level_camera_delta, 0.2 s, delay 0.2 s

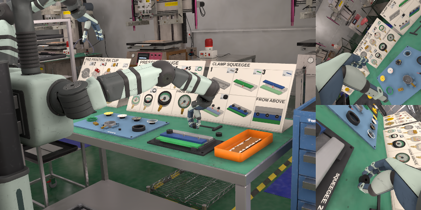R 132 464 1493, 0 100 0, -51 0 86, 18, tips 13 23 104, 21 53 105, 4 55 104, -8 34 51. L -288 79 1608, 0 100 0, -64 0 -77, 81, tips 13 10 103, 18 -89 104, 3 -89 105, -11 -90 102. Base. Camera 1298, -1 24 97, 100 6 0

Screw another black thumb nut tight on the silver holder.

R494474486500462500485t501516495i498491497m500492497r500501497 L500500500500500500500 B500500500
